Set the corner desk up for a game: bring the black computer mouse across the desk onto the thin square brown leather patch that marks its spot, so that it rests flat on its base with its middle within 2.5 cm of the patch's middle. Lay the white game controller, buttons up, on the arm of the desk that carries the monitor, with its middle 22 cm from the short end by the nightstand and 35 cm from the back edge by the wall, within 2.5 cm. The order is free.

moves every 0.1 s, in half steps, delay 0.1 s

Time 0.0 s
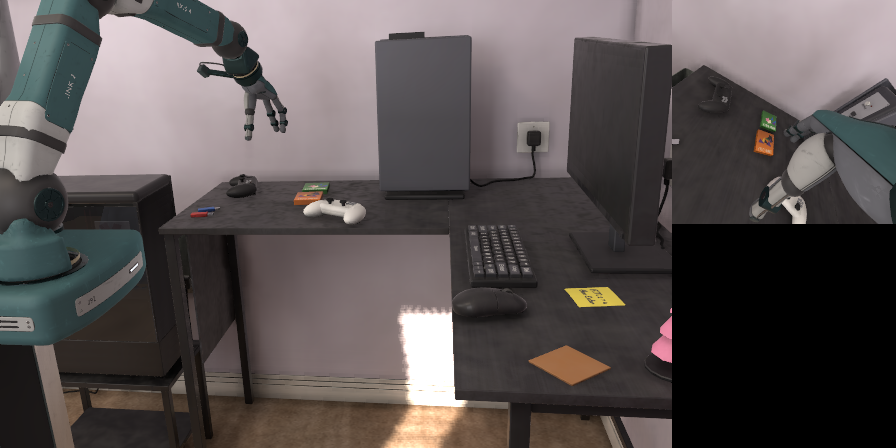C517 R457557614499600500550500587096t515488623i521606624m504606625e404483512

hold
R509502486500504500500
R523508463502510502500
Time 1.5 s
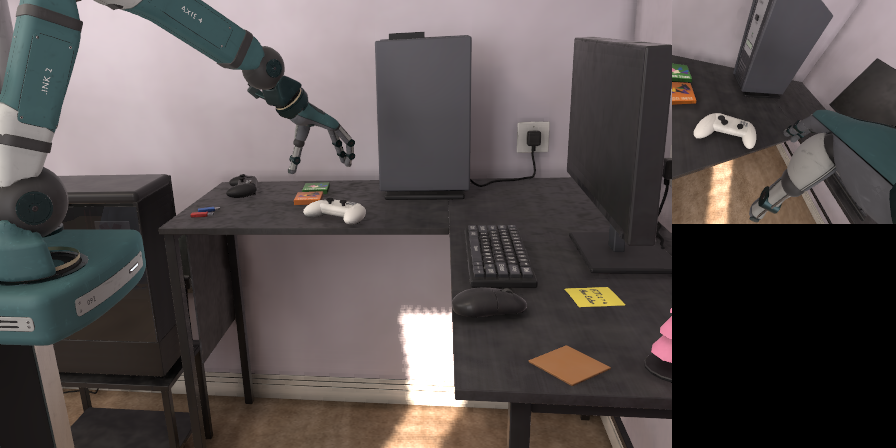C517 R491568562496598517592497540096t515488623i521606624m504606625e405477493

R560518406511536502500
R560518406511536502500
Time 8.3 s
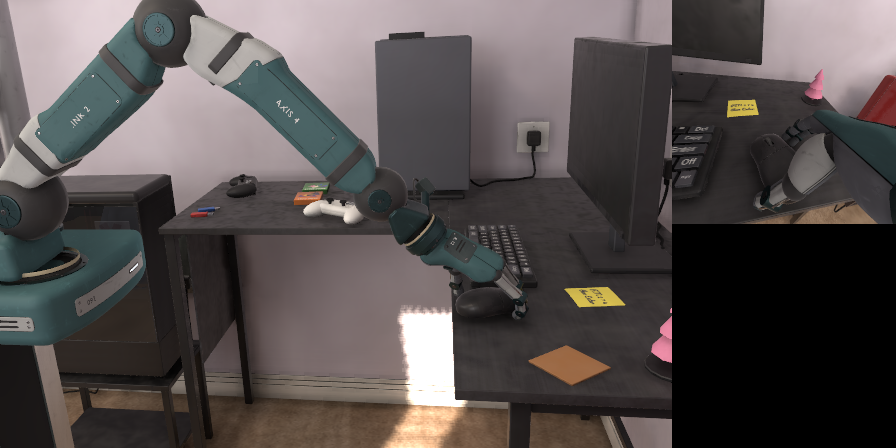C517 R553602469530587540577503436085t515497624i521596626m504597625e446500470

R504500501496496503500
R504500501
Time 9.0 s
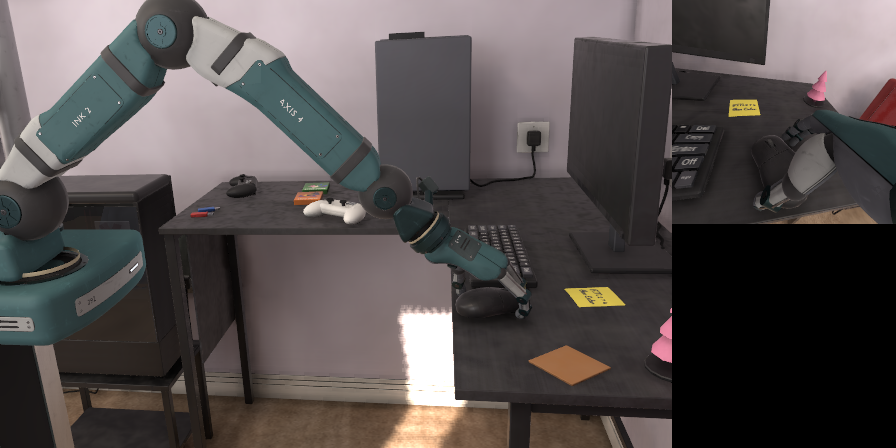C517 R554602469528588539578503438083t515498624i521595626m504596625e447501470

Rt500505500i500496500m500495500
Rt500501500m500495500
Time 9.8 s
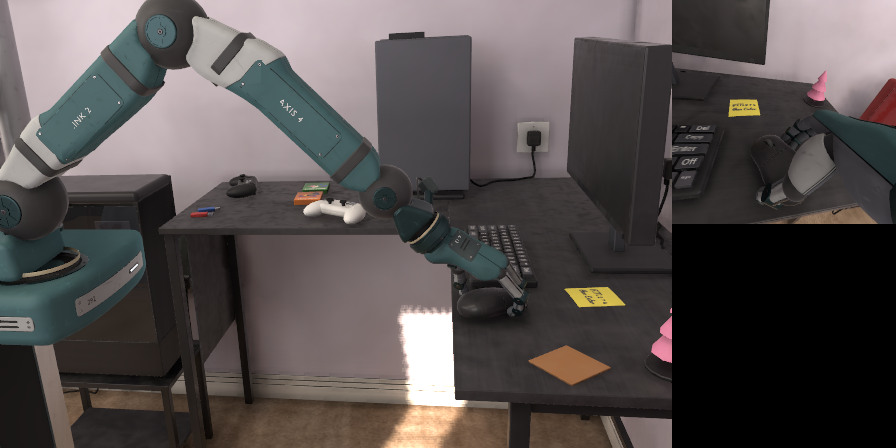C517 R554602469528588539578503438071t515502624i521594626m504583625e447501470

Rt500504500i500499500m500499500
Rt500510500i500496500
Rt500514500i500493500m500498499
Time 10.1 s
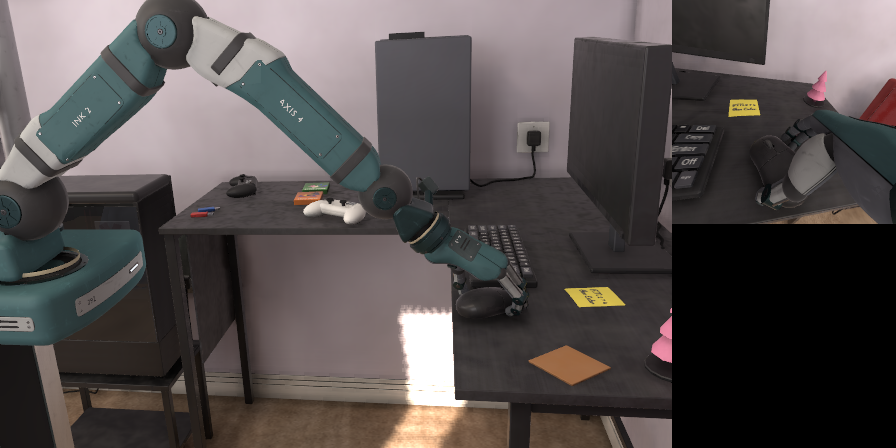C517 R554602469528588539578503438071t515502624i521594626m504581625e447501470

Rm500496499
Rt500512500i500492500m501491498
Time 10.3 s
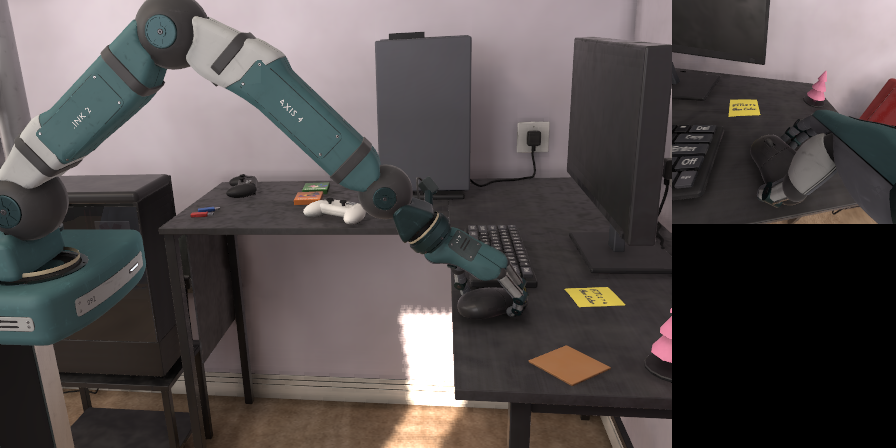C517 R554602469528588539578503438067t515506624i521591626m504583626e447501470

hold
Rt501512500
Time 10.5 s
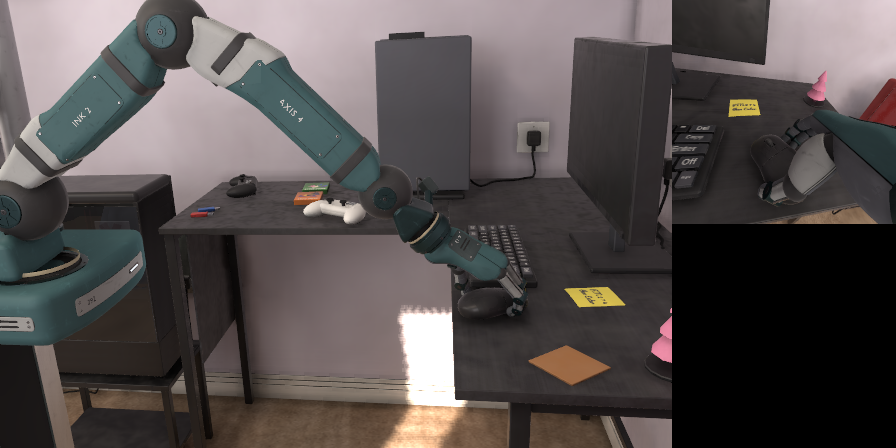C517 R554602469528588539578503438066t515506624i521590625m504583625e447501470

Rm500492499
Rt501510500i500496500m500494499
Rt500503500i500499500m500498500
Rt500499500i500501500m500501500
Rt500497500i500503500m500503500
Rt500495500i500505500m500505500
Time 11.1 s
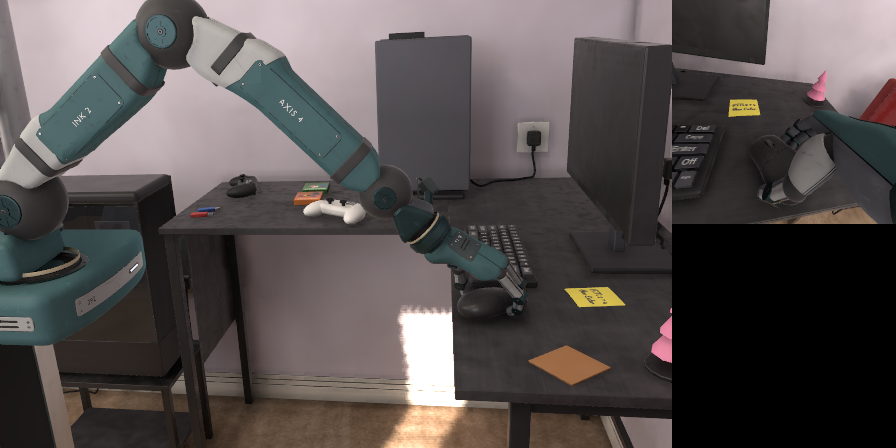C517 R554602469528588539578503438068t515504624i521590625m504583625e447501470

Rt500494500i500506500m500511500
Rt500497500i500501500m500509500
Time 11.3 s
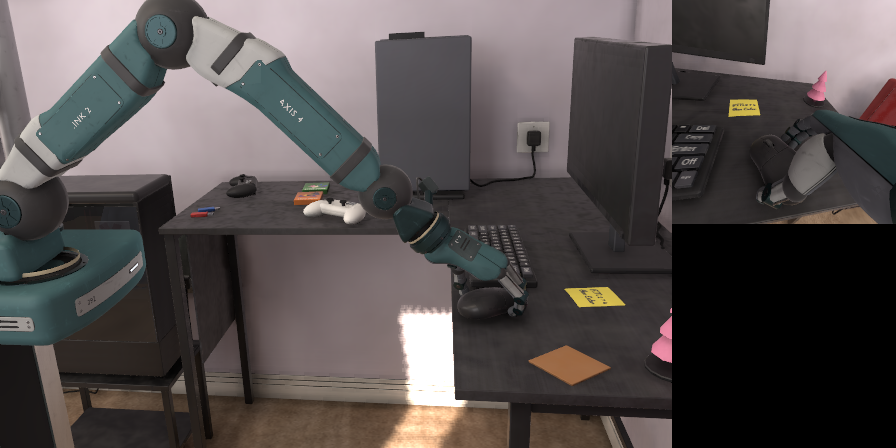C517 R554602469528588539578503438073t515502624i521593625m504586625e447501470

hold
Rt500501500m500501500
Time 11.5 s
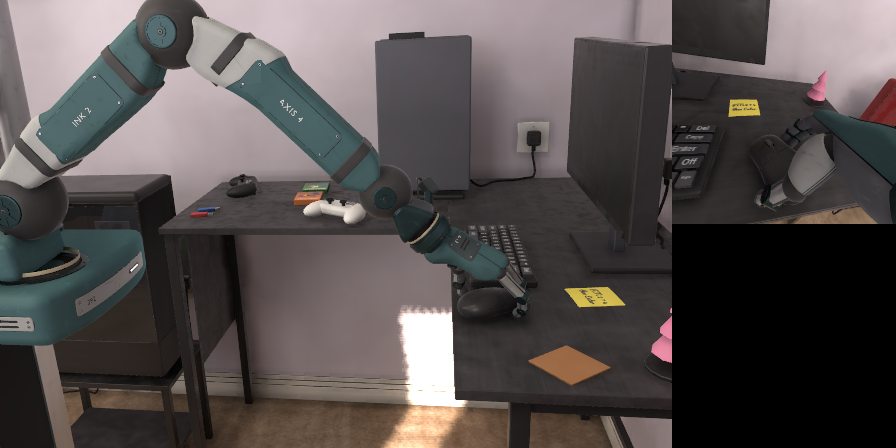C517 R554602469528588539578503438080t515499624i521595625m504593625e447501470

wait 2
R500500502498498500500
R500500502496496503500t500506500i500495500m500495500
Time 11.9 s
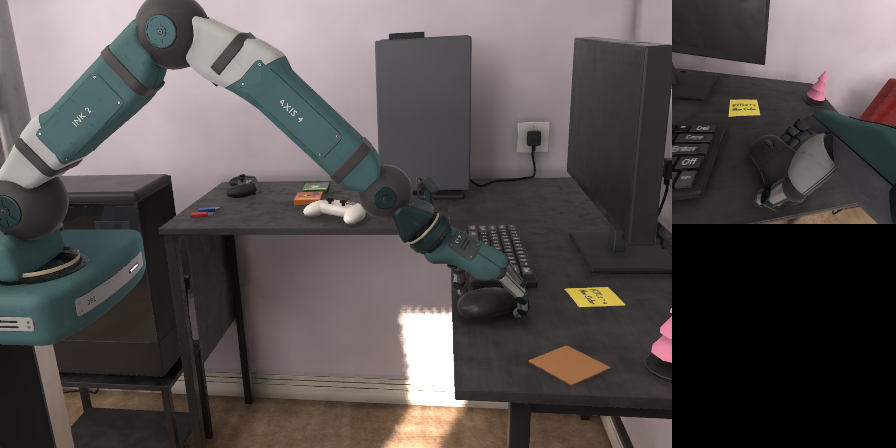C517 R554602469528588539578503438079t515500624i521594625m504593625e447501470

R502500502496496503500
R502498500t500506500i500495500m500495500
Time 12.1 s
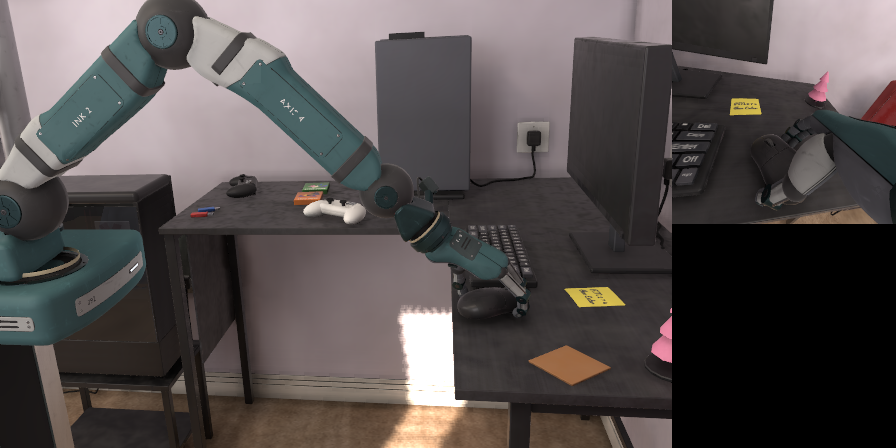C517 R554602470526588538579503439074t515502624i521591625m504591625e447501470

Rt500501500i500499500m500495500
Rm500495500
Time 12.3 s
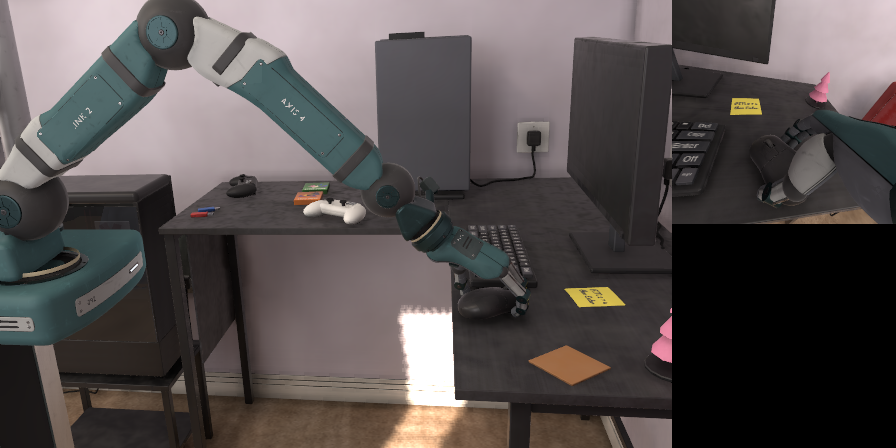C517 R554602470526589538580503439069t515505624i521589625m504588625e447501471

Rm500495500
Rm500495500
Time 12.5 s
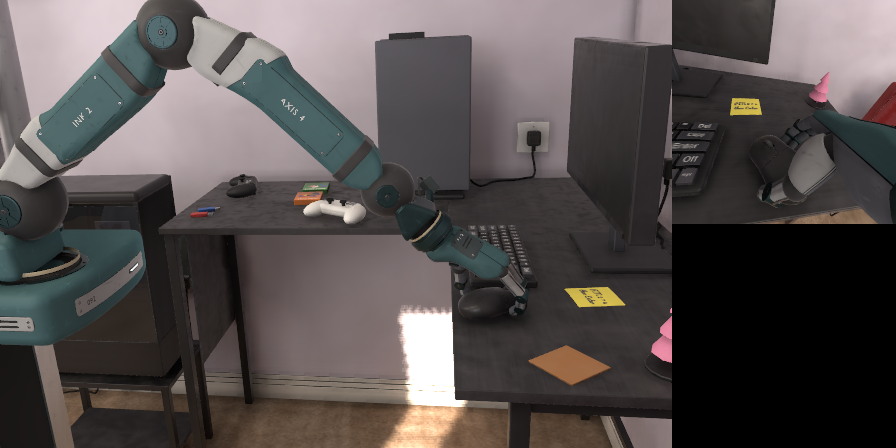C517 R554602470526589538580503439068t515505624i521589625m504585625e447501470

Rm500495500
Rm500495500
Rt500505500i500497500m500500499
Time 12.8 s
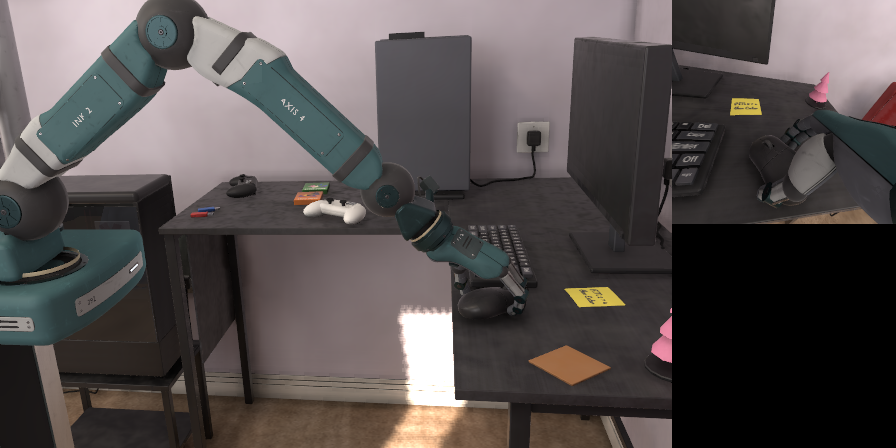C517 R554602470526589538580503439067t515504624i521589625m504582626e447501470

Rt500511500i500494500m500499499
Rt500515500i500492500m500498499
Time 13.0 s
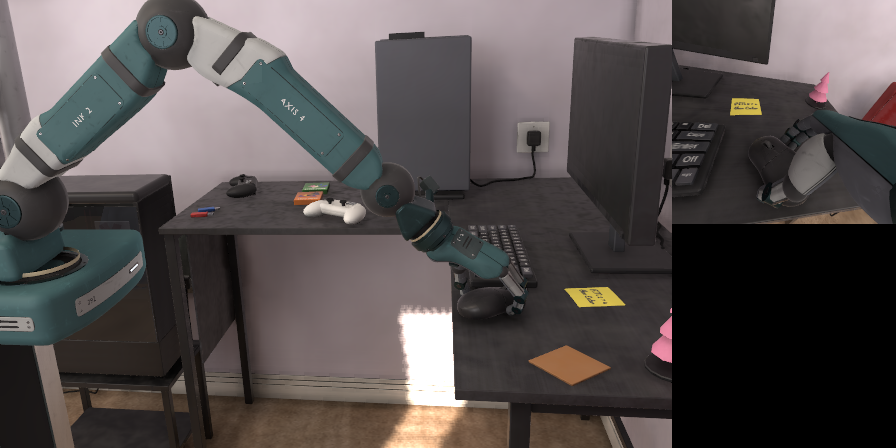C517 R554602470526589538580503439065t515505624i521588625m504582625e447501470

Rt501512500m500496499
Rt501512500i500491500m500493499
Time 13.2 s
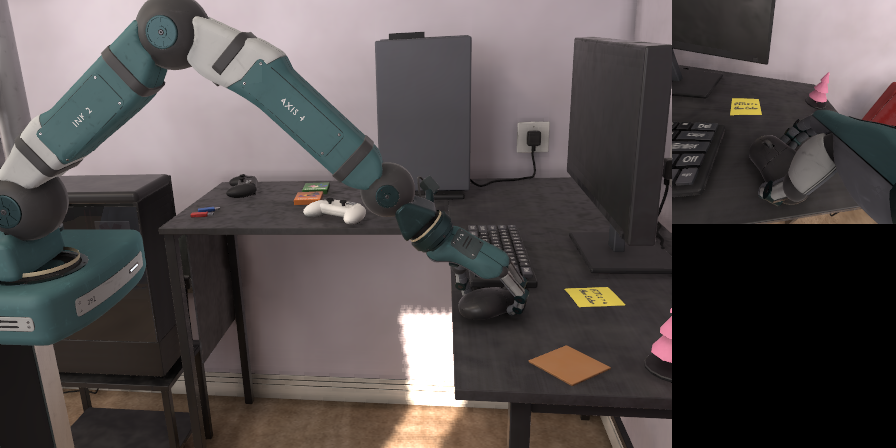C517 R554602470526589538580503439063t515507624i521587625m504582625e447501470

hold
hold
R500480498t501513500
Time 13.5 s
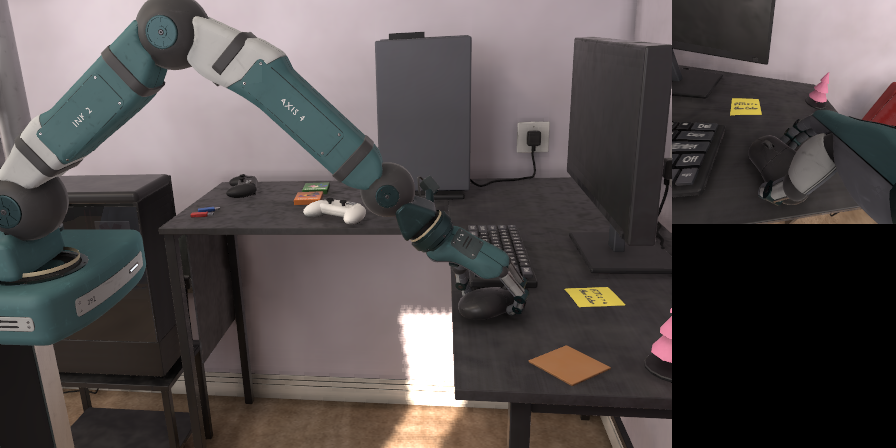C517 R554602470526589538580503439062t515507624i521586625m504581625e447501470

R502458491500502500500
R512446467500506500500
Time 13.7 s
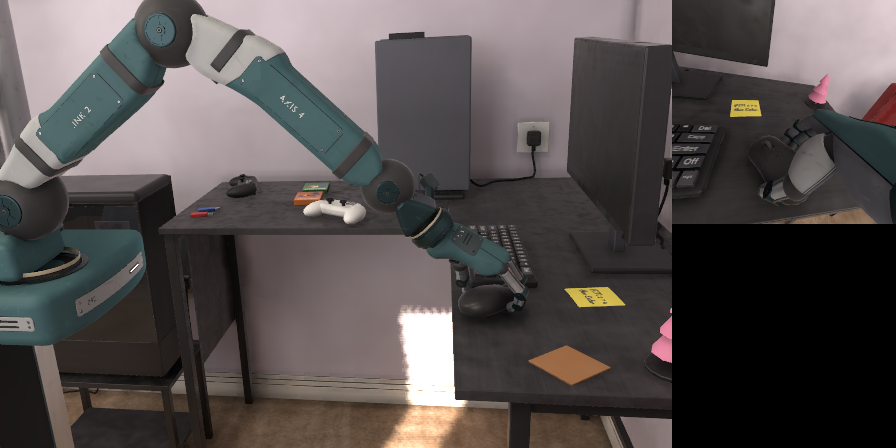C517 R554600469526589538579503439062t515507625i521586625m504581625e447500471

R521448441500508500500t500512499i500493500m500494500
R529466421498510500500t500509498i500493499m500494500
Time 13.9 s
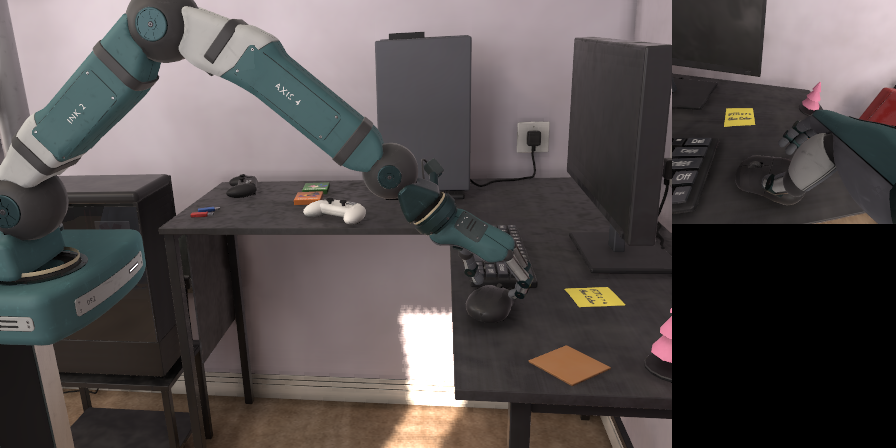C517 R556594465527589537578503437044t516518625i521579625m504576624e445499470

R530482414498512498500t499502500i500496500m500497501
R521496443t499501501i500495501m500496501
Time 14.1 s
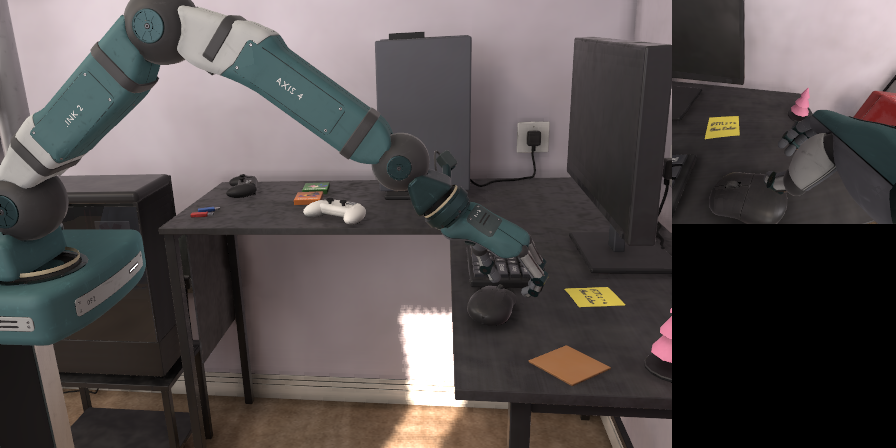C517 R559590456529589536575502434036t516523623i521575625m504573624e445499467

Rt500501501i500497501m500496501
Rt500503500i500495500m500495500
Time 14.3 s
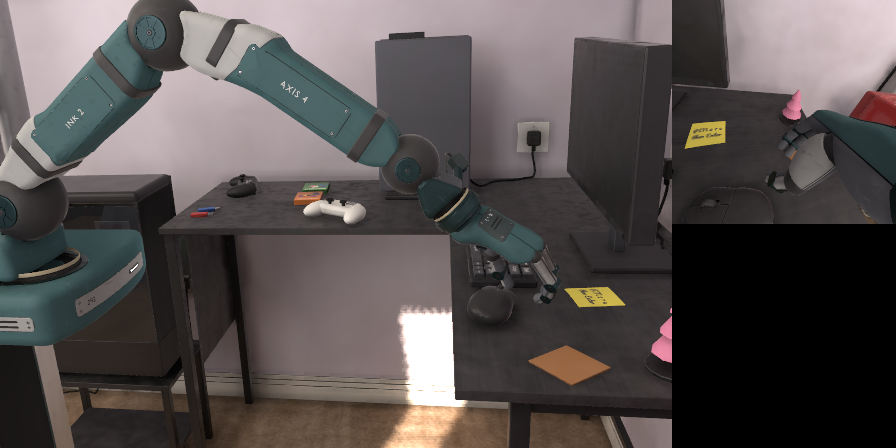C517 R561590451530589535574502433035t515522624i521573626m504571625e446501464

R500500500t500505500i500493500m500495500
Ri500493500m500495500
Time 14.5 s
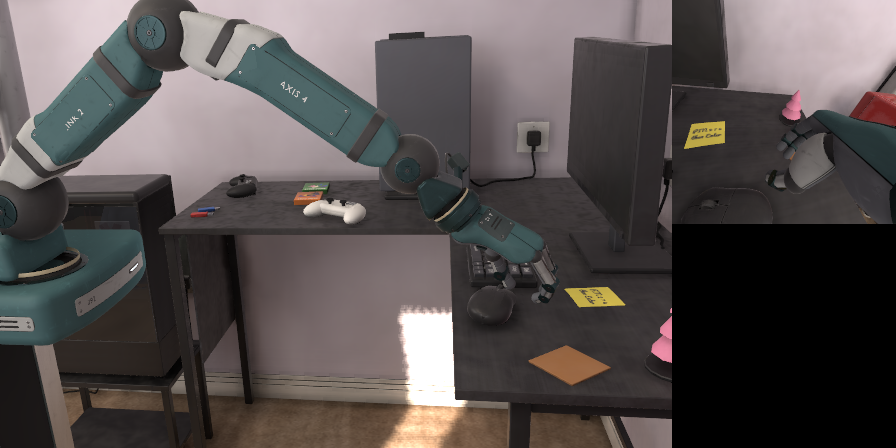C517 R561590451530589535574501433030t515524624i521570626m504568625e446501464

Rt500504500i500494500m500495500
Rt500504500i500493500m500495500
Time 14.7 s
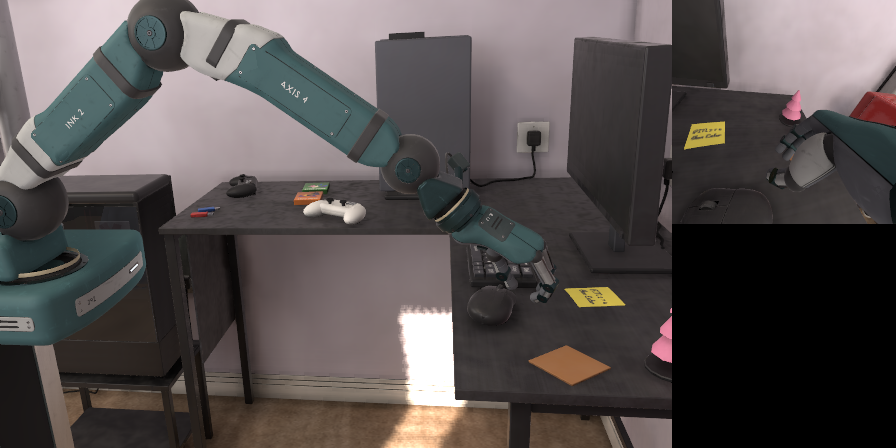C517 R561590451530589535574501433024t515527624i521566626m504565625e446501464

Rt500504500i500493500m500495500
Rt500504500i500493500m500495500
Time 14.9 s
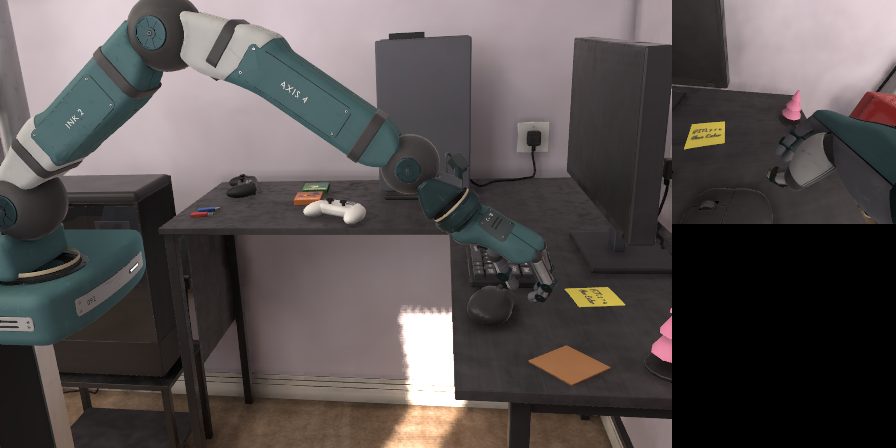C517 R561590451530589535574501433018t515529624i521562626m504562625e446501464

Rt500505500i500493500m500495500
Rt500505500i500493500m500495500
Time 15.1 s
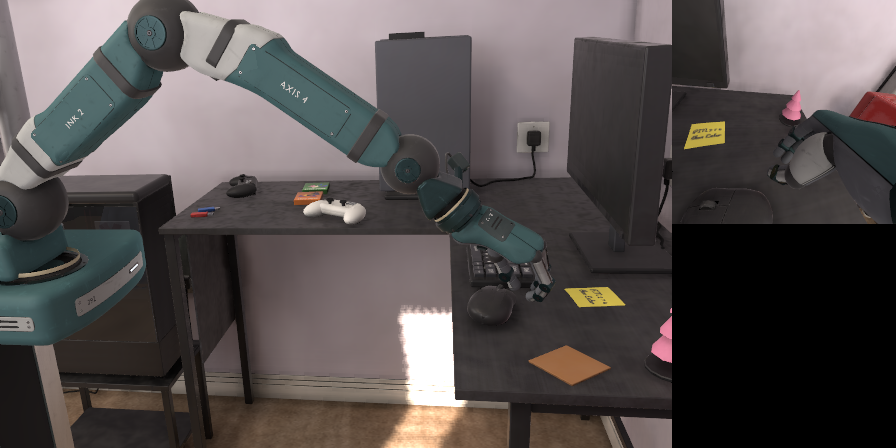C517 R561590451530589535574501433012t515532624i521558626m504559626e446501464

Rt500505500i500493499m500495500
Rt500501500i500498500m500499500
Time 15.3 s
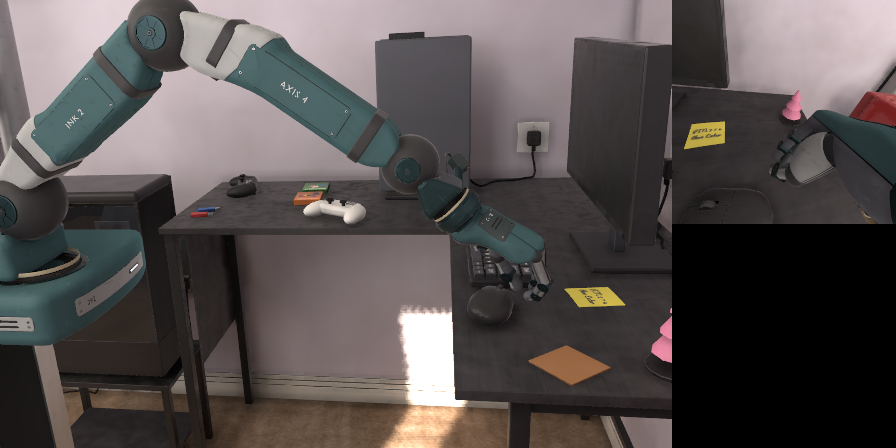C517 R561590451530589535574501433006t515535625i521554626m504556626e446501464

R495496515499494504500t500487500i500513499m500515500
R489494535493488507500t500474500i500530500m500529500
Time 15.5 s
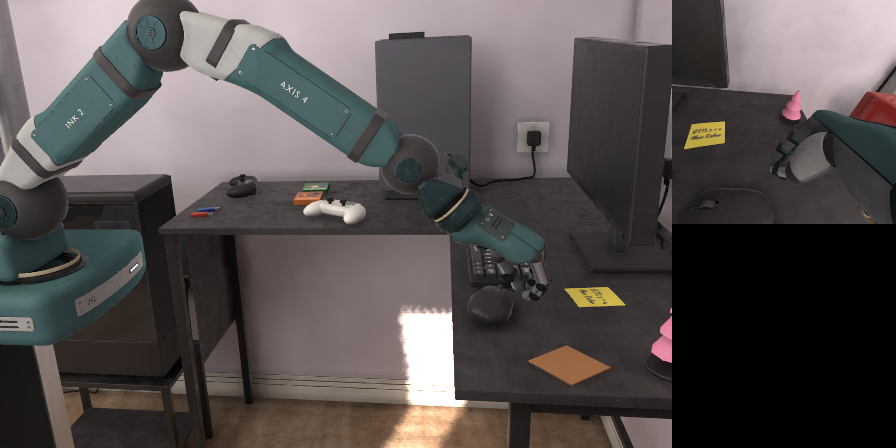C517 R561590452530589535574502433003t515536625i521552626m504555626e446501464

R484490552490480512500t500466500i500536500m500533500
R482488561487474515500i500530500
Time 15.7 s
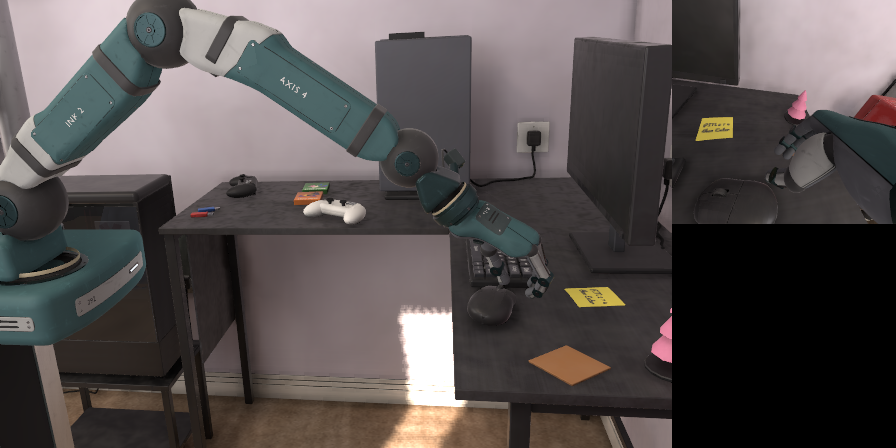C517 R559590456525591534578502437038t515519625i521571626m504574626e446500466

R482488561489474515500m500514499
R483492557490478512500i500507499
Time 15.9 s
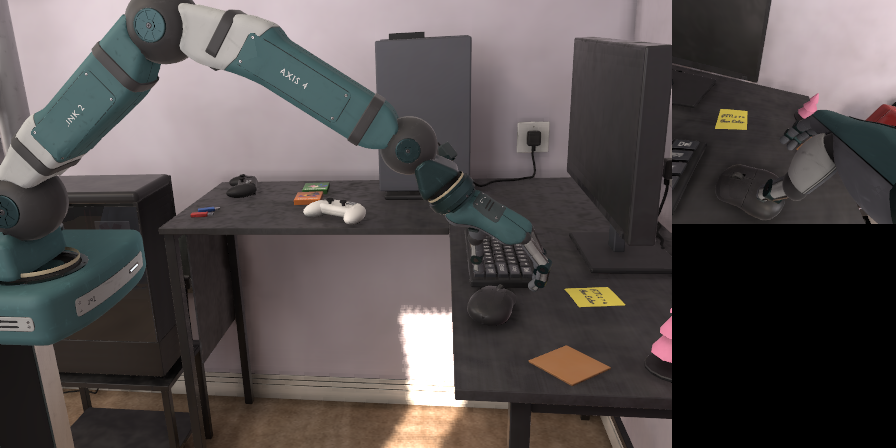C517 R557588462516594531584504445072t515502625i521590626m504589626e445499468

R489494537494486509500
R495496517
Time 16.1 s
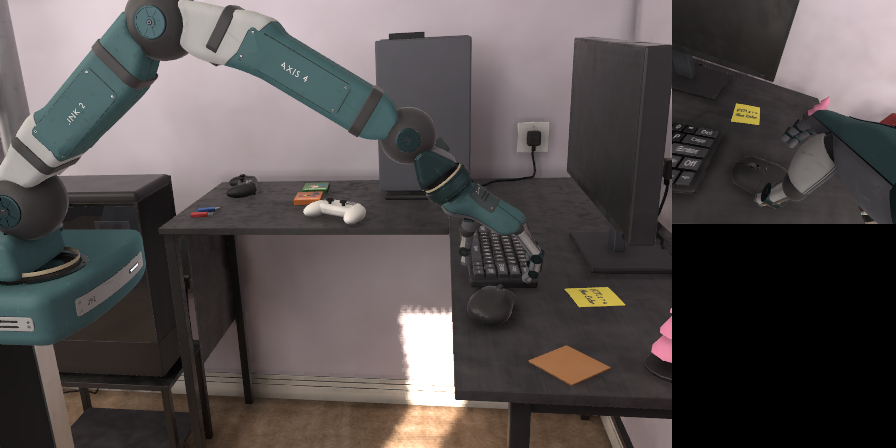C517 R555588468510595529587506451079t515500625i521593626m504593625e444498470

hold
R500500502500500500500
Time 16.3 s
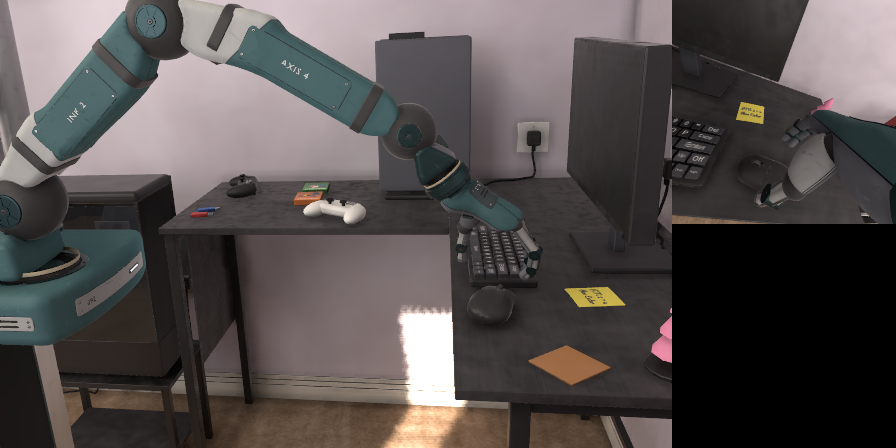C517 R555587469509595529588507452080t515499625i521594625m504594625e444498471

hold
R502520500498498500500
R502544500496494503500t500502500i500498500m500497500
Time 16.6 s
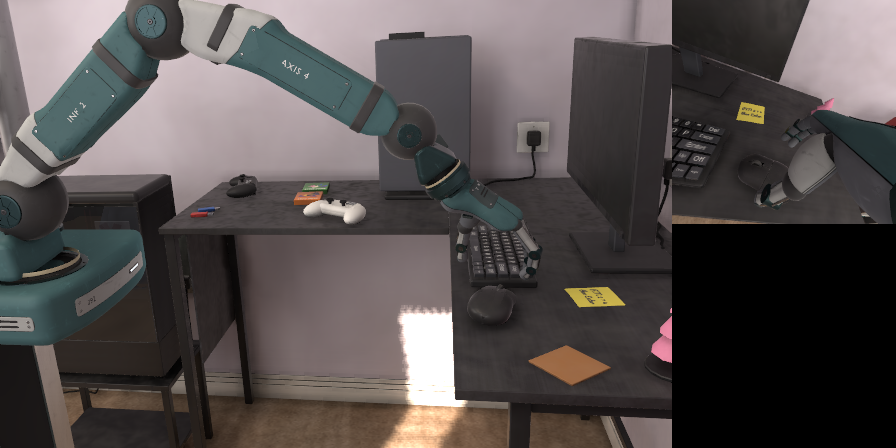C517 R555587469508595529588507453080t515499625i521594625m504594625e444498471

R502558500496494503500m500499500
R500558500t500501500i500499500m500499500
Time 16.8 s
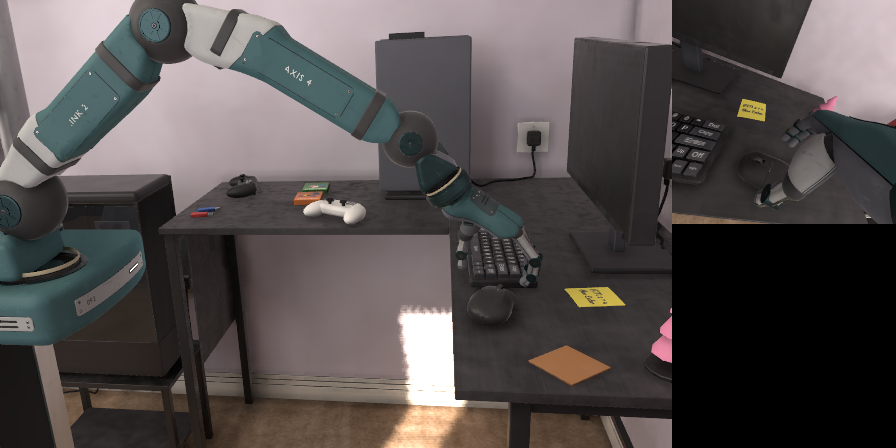C517 R555592469507596528589507454079t515500625i521594625m504593625e446500471

R500546500t500504500i500495500m500496500
R500532500
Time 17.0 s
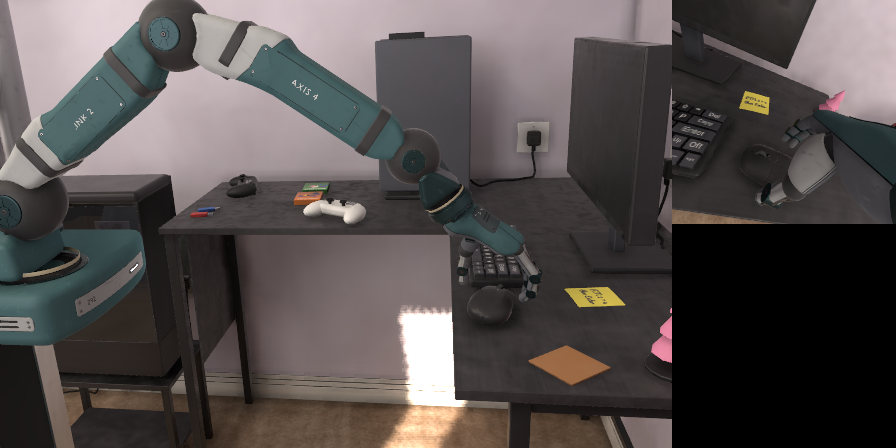C517 R555598469506596527589507455077t515501625i521593625m504592625e448502471

R500518500t500504500
hold
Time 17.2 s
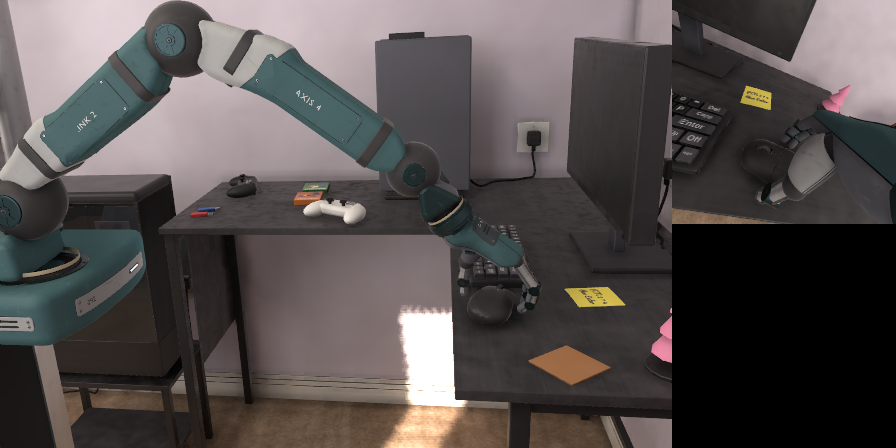C517 R555602469506596527589507455071t516503625i521589625m504589625e450504470

Rt499500500
Rt500502500i500498500m500499500
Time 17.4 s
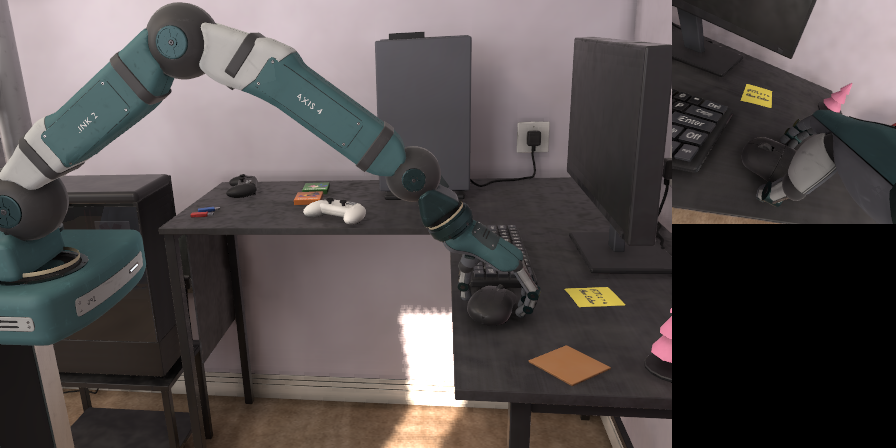C517 R555603469506596527589507455068t515505625i521588625m504588625e450504470

Rt499500500i500499500
Rt500504500i500495500m500495500
Rt500504500i500495500
Ri500495500m500495500
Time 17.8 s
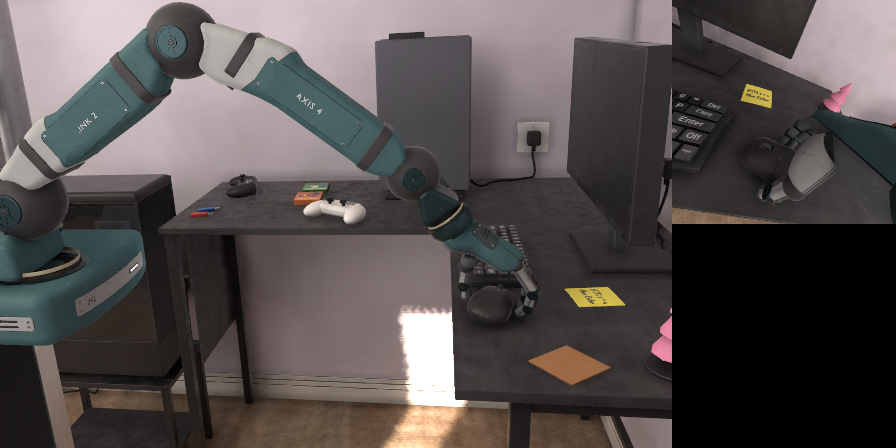C517 R555603469506596527589507455066t515506625i521586625m504587625e450504470

Rt500504500i500495500m500495500
Rt500504500i500495500m500495500
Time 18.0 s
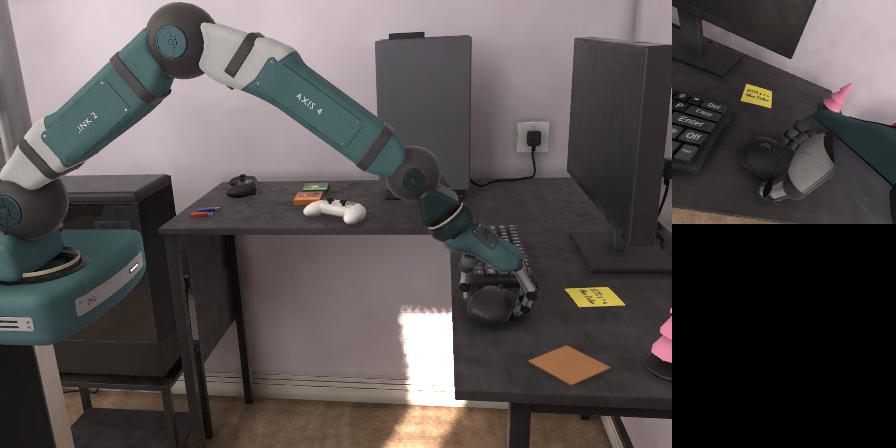C517 R555602469506596527589507455060t515509625i521582625m504583625e450504470

Rt500504500i500495500m500495500
Rt500499500i500499500m499500500
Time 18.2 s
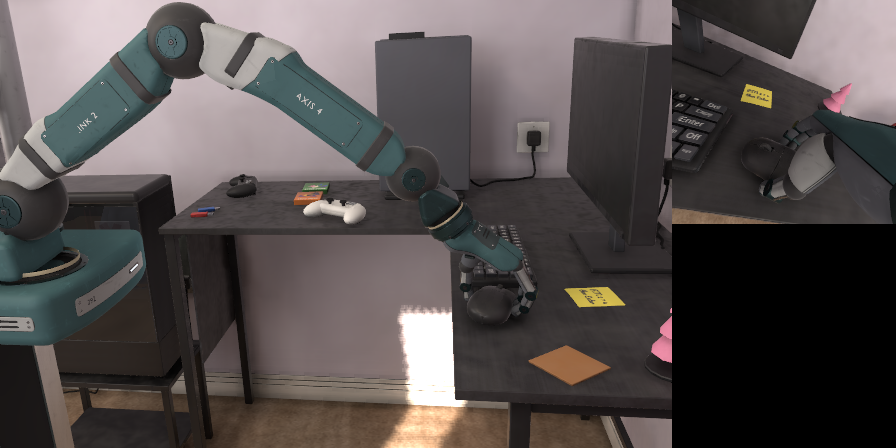C517 R555602469506596527589507455056t515510625i521580625m504581625e450504470

Rt500505500i500498500m500499500
Rt500510499i500495499m500498499
Rt500513499i500493499m500496499
hold
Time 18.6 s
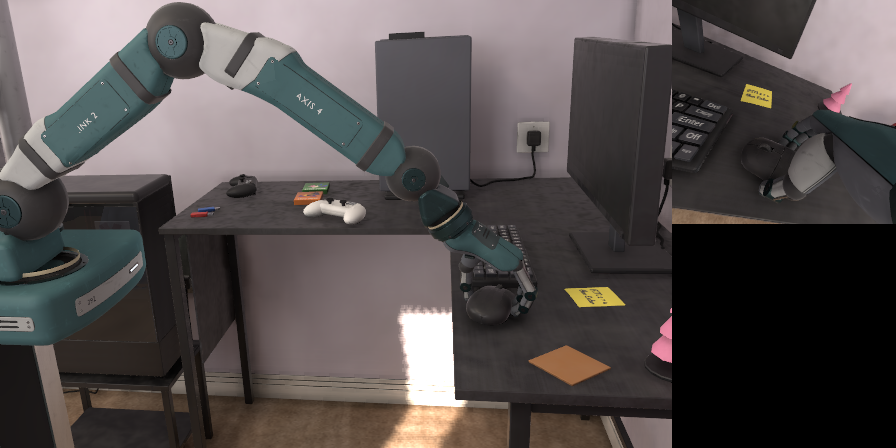C517 R555602469506596527589507455054t515511624i521578625m504581625e450504470

Rt501513499i499492499m500494499
hold
hold
